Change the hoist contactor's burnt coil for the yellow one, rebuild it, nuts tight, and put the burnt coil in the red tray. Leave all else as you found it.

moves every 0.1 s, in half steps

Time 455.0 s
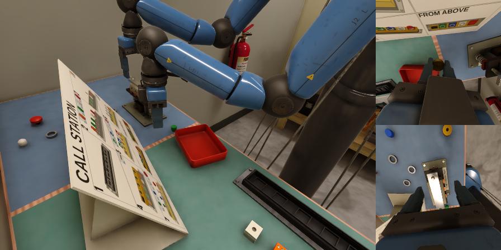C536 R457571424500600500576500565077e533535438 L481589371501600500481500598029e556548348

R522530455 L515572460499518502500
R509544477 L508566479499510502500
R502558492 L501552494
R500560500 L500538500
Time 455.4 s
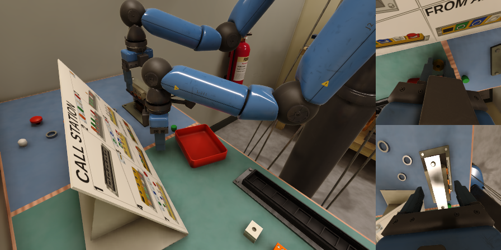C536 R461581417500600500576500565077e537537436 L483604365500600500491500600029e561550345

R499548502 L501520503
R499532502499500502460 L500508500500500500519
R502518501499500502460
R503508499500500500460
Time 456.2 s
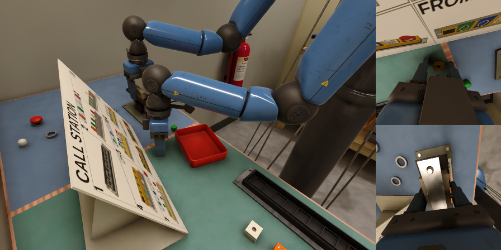C536 R461589417500600500576500565058e538538436 L483607365500600500491500600048e561550345

R500500500500500500490
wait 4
R500496500 L502492501
R500490500 L502482501
R500474500 L502462501
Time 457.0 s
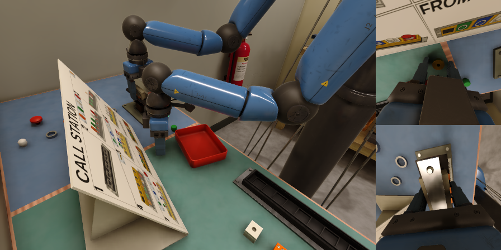C536 R461589417500600500576500565058e538538436 L483605365500600500491500600048e561550345

R500458500 L503440502500504500503
R500446500 L516422507500510500500
R500438500 L530414516499518502500
R499440502 L539420521501524510500
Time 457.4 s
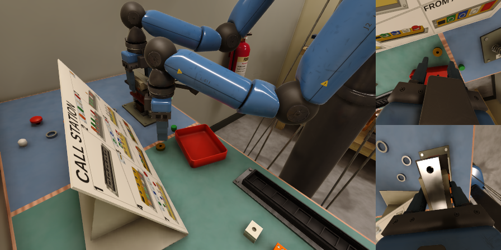C536 R461578418500600500576500565058e537537436 L486589367499600500498500600051e562550346

R499450506 L541428525505528519500
R492466521 L541436525507528523500
R485480537 L535442523508524526500
R472490563 L526456518506520522500
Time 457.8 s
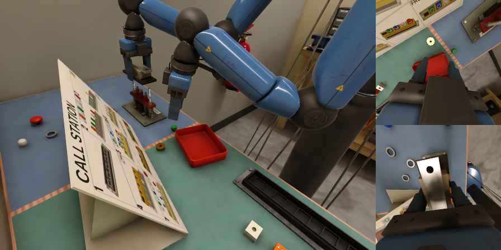C536 R459571422500600500576500565058e534535437 L495575372483598506518497598051e573552343

R462494584 L518470513504514516500
R459498597 L509484508
R457498600 L502496504
R456496602
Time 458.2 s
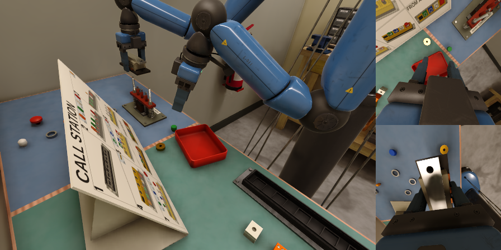C536 R450571442500600500576500565058e528531445 L497570374476597510525497597051e576552342

R457494600
R459496597
R461496589
R470494570
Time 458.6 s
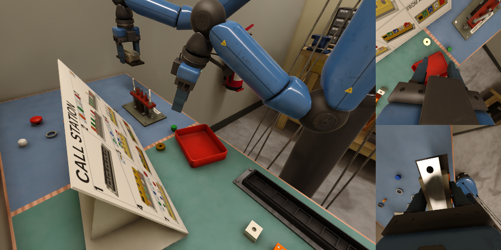C536 R441571464501600500576500565058e519523455 L497571374476597510524496597051e576552342

R478494549
R488494528
R495494513
hold
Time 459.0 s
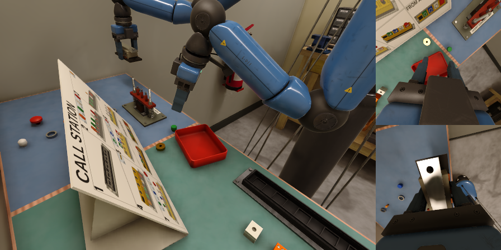C536 R437571472500600500576500565058e516519459 L497571374476597510524496597051e576552342

hold
R501496498
hold
L499498502500502500500
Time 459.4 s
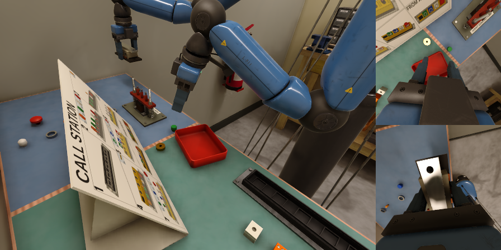C536 R437571472500600500576500565058e516519459 L497571374476597510525496597051e576552342

L491498511498506499500
L480500525497510498500
L462500547494518494500
L446500568493526491500
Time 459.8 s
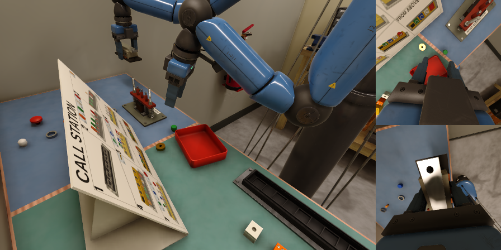C536 R437571471500600500576500565058e516519459 L491571382480598509535499594051e569551346

L435498578491530488500
L433498581489532484500
L435498578489532484500
L439498575489532484500
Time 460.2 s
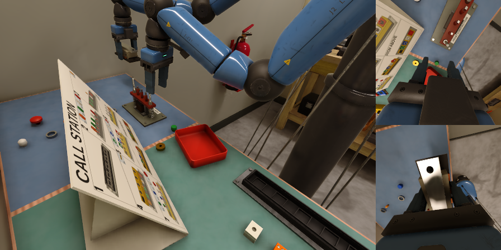C536 R437571472500600500576500565058e516519459 L476571399494600503556501583051e547543359

L438498577492532486500
L436500576496532491500
L444508567498528496500
L455520552500522500500
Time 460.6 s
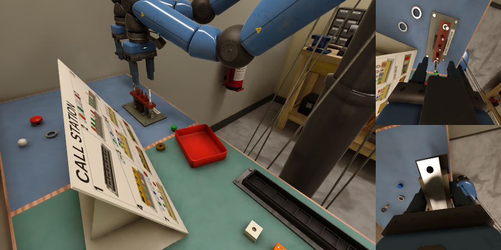C536 R437571472500600500576500565058e516519459 L463572415501600499573500568051e530528372

L475540530501512503500
L491556511502504504500
L498568499
L500570496502500501500
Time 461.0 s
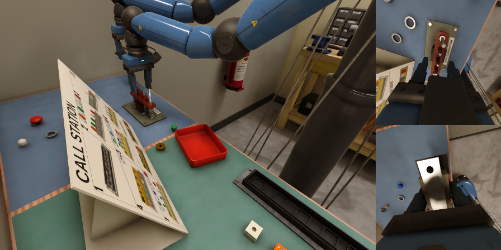C536 R437571472500600500576500565058e516519459 L461585418500600500576500565051e528525375

L502558497
L500540500500500500460
L502522501500500500460
L502510501502500501460
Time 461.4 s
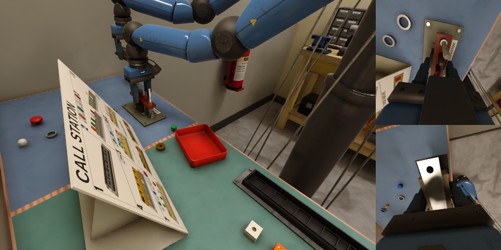C536 R437571472500600500576500565058e516519459 L461593418501600500576500565035e527525375

L503502499501500503460
L501500498499500502470
L501500498500500500500
hold
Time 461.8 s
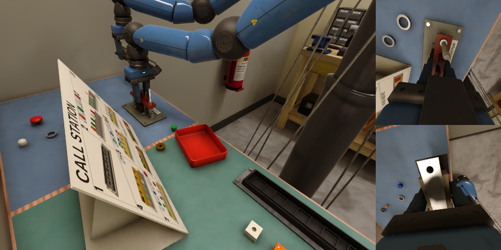C536 R437571472500600500576500565058e516519459 L461593418500600500576500565030e528525375

hold
hold
hold
L503494499
L503488499
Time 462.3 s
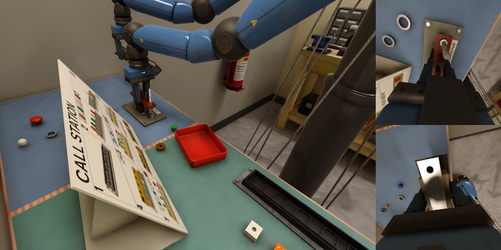C536 R437571472500600500576500565058e516519459 L461593418500600500576500565030e528525375

L501474498
L501460498
L503448499
L502442501
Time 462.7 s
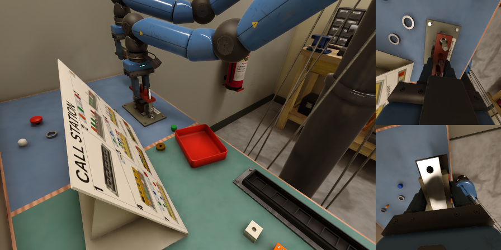C536 R437571472500600500576500565058e516519459 L461586418500600500576500565030e528526374

L502440501
L503442499
L512452500
L527462502
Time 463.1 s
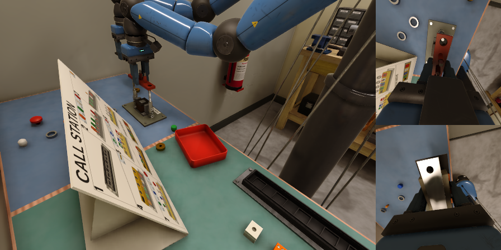C536 R437571472500600500576500565058e516519459 L462574418500600500576500565030e529526375

L557476506
L583490510
L596504511
L594516510
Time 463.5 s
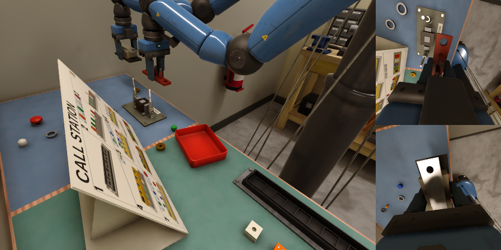C536 R437571472500600500576500565058e516519459 L477571420500600500576500565030e539534373

L568544508
L537572504
L516592500
L503600499
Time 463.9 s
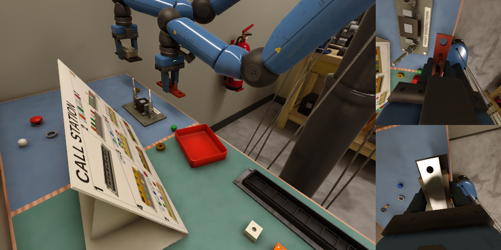C536 R437571472500600500576500565058e516519459 L487586421500600500576500565030e547540370

L500592500
L501576498
L503556499
L503538499
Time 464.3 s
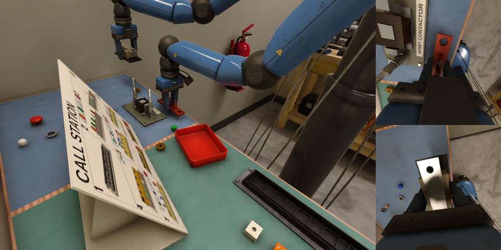C536 R437571472500600500576500565058e516519459 L487604420500600500576500565030e548541369

L500520500
L500508500500500500518
hold
hold
